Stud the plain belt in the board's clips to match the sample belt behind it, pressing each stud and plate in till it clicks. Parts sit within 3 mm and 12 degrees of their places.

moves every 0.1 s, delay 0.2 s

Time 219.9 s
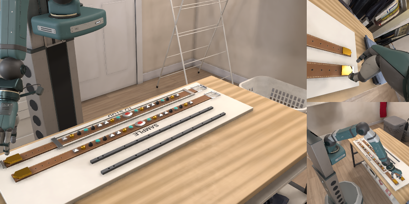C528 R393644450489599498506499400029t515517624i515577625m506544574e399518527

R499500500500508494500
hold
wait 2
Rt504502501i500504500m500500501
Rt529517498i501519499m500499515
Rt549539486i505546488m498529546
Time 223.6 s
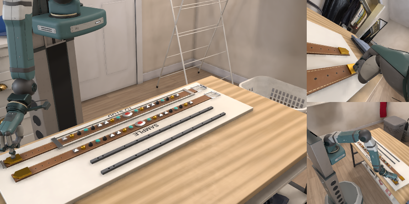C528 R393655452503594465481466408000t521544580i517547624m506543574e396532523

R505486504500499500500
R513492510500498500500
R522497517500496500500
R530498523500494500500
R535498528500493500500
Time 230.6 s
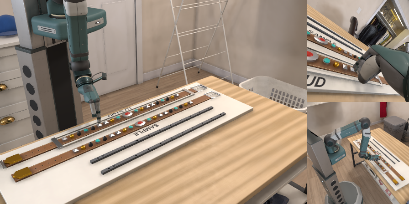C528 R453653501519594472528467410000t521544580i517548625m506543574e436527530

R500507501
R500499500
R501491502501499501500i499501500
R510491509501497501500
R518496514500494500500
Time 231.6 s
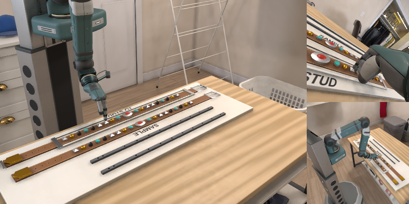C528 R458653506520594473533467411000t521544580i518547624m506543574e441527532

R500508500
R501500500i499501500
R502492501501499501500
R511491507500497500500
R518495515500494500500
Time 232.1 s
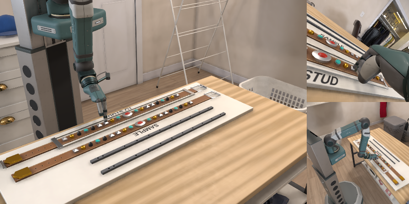C528 R458654506521594473533467411000t521544580i517548625m506543574e441527532

R514502511i500499500
R505506503
R501510500i500499500
R501512500500500500500
R500510501
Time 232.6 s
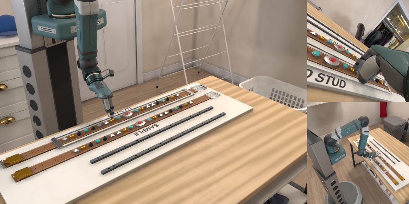C528 R463653510522594474538468414000t521544580i517548625m506543574e445526534

R500507501
R500499501
R502491502501499501500
R511491508500496500500
R518496514500494500500
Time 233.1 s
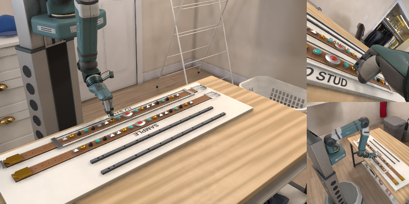C528 R463654510522594474538467414000t521544580i517548625m506543574e445527534

R514503511
R505507504
R501510501
R501512500500500500500
R500510501
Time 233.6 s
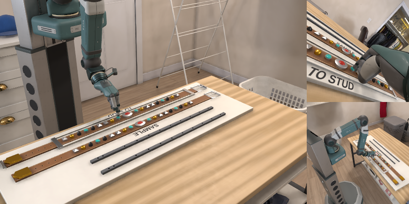C528 R469654515523594476544468416000t521544580i517548624m506543574e449527536

R500508501
R500499500
R503491502501499501500
R516490512500495500500
R527495522500491500500
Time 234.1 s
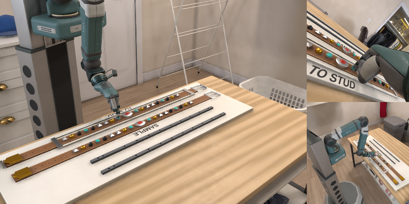C528 R469654515524594476544467416000t521544580i517548625m506543574e449527536

R521499517500493500500
R509500507
hold
hold
hold
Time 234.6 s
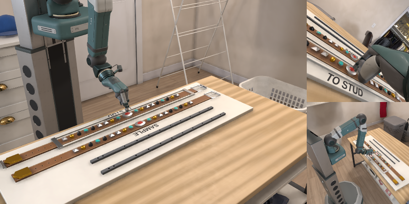C528 R477651521526594478552467421000t521544580i517548624m506543574e455524542

R500500500
R499502500
R500505500
R500509500
R500512500
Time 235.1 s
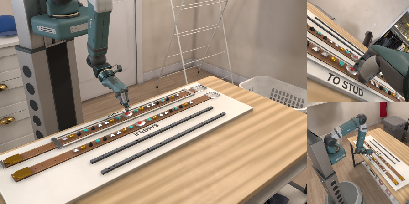C528 R477652522526594478552467421000t521544580i517548624m506543574e455525542

R500512500i500501500
R500512500
R500506499
R500497500
R508492507501497501500i499502501
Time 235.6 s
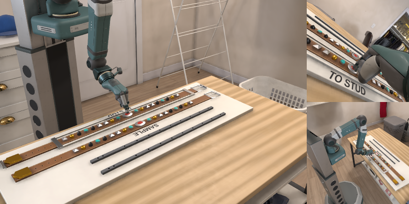C528 R477654522527594477551466421000t521544580i517547624m506543574e456528541

R524493519500492501500
R526499520500491500500i500502501
R514505511
R504508503
R501511500
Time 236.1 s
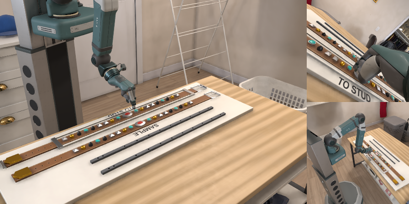C528 R484652527527594480558468426000t521544580i517548624m506543574e460525546

R501511501
R500510501
R500505500i500499500
R500495500
R506490504501498501500
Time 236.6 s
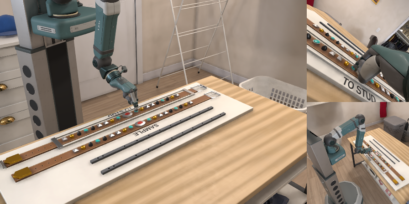C528 R485654528529594480559466426000t521544580i517549625m506543574e462528546

R516493513500495501500
R517499514500494500500
R509504507
R502508502
R500511500
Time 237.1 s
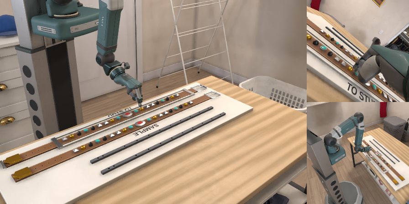C528 R490652532528594482563468430000t521544580i518547624m506543574e464525550

R500511500
R500511501
R500505500i500502501
R501496500
R507492504500498501500
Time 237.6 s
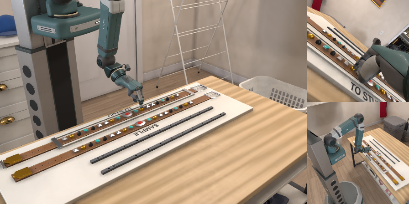C528 R491654533530594482563466430000t521544580i517547624m506543574e465527550

R516493512500495500500
R516499514500495500500i500499500
R509504507500497500500
R502507502
R500511500
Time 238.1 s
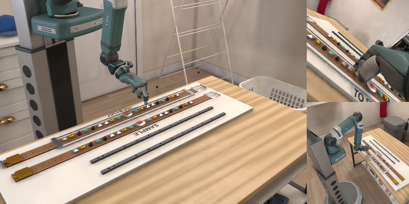C528 R496652537530594484567467434000t521544580i517549625m506543574e467524554

R501511500
R500511501
R500505500
R500496500i499503501
R506492504501498501500
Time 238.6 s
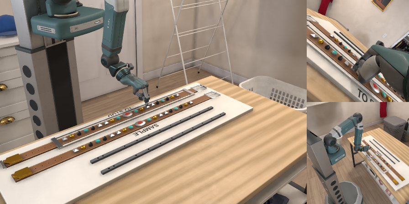C528 R496654537531594484567466434000t521544580i518546624m506543574e468527553

R516493512500495500500
R517498513500495500500i500501500
R509504507i500499500
R502508502500499500500
R500511501
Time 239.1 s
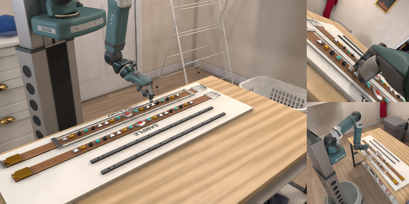C528 R501652541530594486571468438000t521544580i517548625m506543574e470524557

R500511501
R500510500
R500505500
R500496500
R506491504501498501500
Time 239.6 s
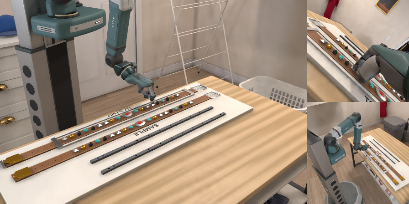C528 R502654541531594486571467438000t521544580i517547624m506543574e471526557

R516493512500495500500i500501500
R516499514500495500500
R509502507
R503506502i500499500
R500511500i500497499
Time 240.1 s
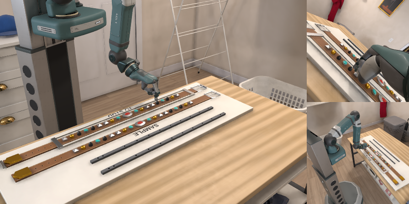C528 R506652545531594488575468442000t521544580i517548624m506543574e473524561

R500511500i500498499
R499509501
R499504501i500499500
R499496501i500499500
R505492505500498500500
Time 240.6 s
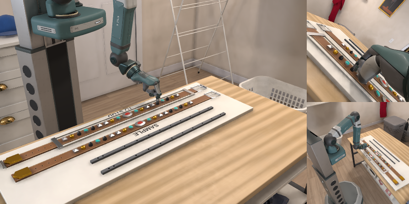C528 R507654546532594488575467442000t521544580i517548624m506543574e474526561

R515494512500495500500i500499500
R517498513500495500500
R510500507i500502501
hold
hold
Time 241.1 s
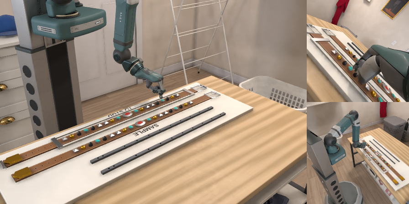C528 R512651550532594489578468446000t521544580i517547624m506543574e475523565

R500503501
R500507501
R500511500
R500513500
R499510500
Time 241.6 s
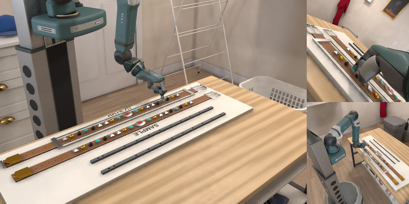C528 R512654550532594490578467447000t521544580i518547624m506543574e476526565

R499508500
R499500500i499500500
R501491501
R511490508500497501500
R518495514500495500500
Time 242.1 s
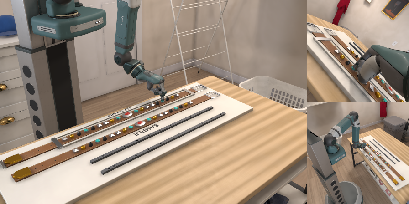C528 R512654550532594489578467447000t521544580i517548625m506543574e476526565

R514501511500496500500
R505504504
R500508500
R500511500
R500510501
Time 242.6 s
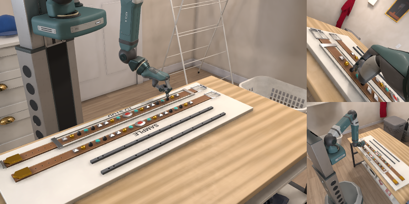C528 R518653554532594491581468451000t521544580i517548625m506543574e478525569

R499508501
R499500500
R502493501
R511493508500497500500i500499500
R518497515500495500500
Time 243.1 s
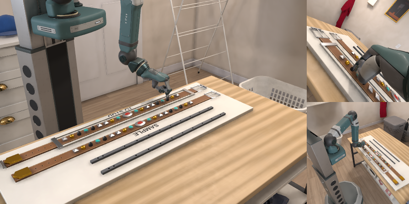C528 R518653555533594491581467451000t521544580i517548625m506543574e477524569

R514502511
R505506504
R500509501
R500512501500500500500
R500510501
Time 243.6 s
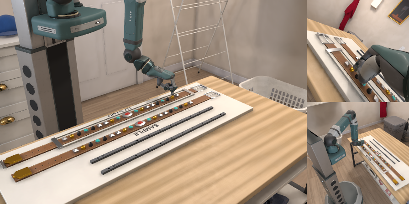C528 R523653559533594493583468455000t521544580i517548624m506543574e479526573

R499508500
R499500500
R501492502
R511491508500497500500i500498499
R518495514500495500500i500499500
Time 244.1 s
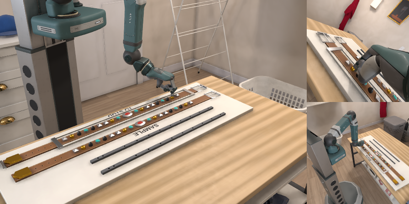C528 R523654559533594493583467455000t521544580i517549625m506543574e480526573

R514501511
R505505504
R500510501
R500512500
R500510500
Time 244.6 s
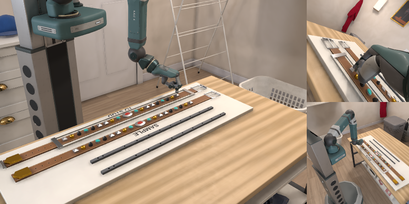C528 R528653563533594495585468459000t521544580i517548624m506543574e481524576

R500508500
R500500501
R499492501i500502501
R500491500
hold
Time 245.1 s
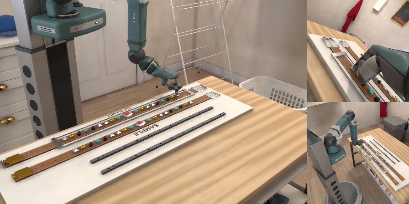C528 R528653563533594495585468459000t521544580i517547624m506543574e481524576

hold
hold
R500494500
R499487500
R498477501500499503500
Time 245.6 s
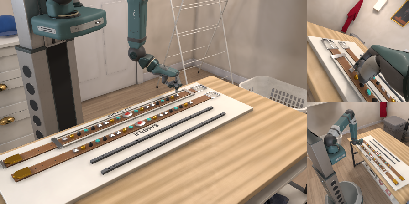C528 R529651563533594495585468459000t521544580i518548624m506543574e480523576

R496468502501499506500
R492463503502498510500
R489462504502497514500
R488463505502496515500
R488465505502496515500
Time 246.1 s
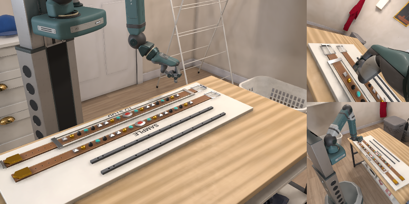C528 R526638564525597496588475460000t521544580i518548624m506543574e473507579

R491473504502497512500
R494483503501497509500
R497492502
hold
R500500500500500501500
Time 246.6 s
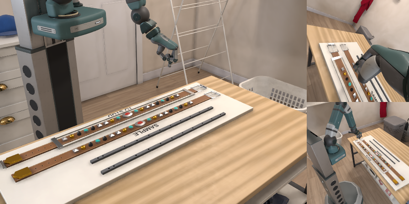C528 R520622566503600499594497465000t521544580i518548624m506543574e458489585

hold
hold
hold
Rt500500508i499509503m500500504
Rt498492529i499528504m499502520
Rt496467543i501545503m498523542
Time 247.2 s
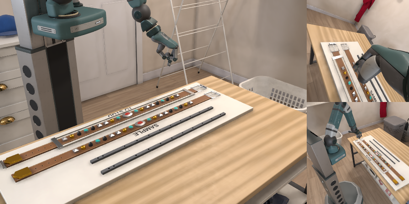C528 R520621567501600500594499466000t521544582i517549625m506543575e457488585

Rt495449534i503544499m498555544
Rt496454516i502535495m499553529
Rt498471501i503521495m500541509
Rt499487498i502512497m500519501
Rm500509500
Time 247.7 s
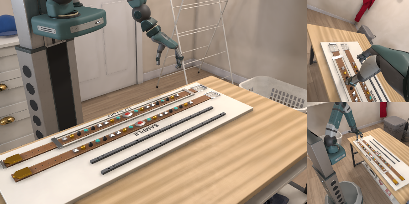C528 R520621567501600500594499466090t515493624i519599626m504597625e457489585

hold
hold
hold
hold
hold
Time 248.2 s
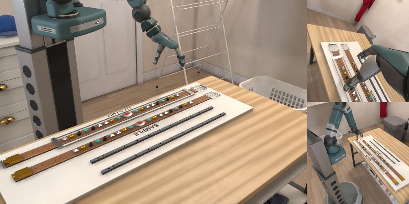C528 R520621567501600500594499466096t515488623i521605624m504606626e457489585

hold
hold
hold
hold
hold
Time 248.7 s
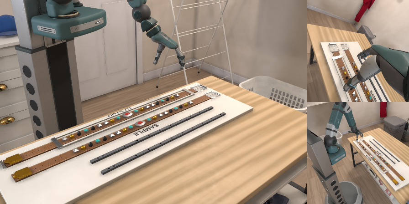C528 R520621567501600500594499466096t515488623i521605624m504606626e457489585

done
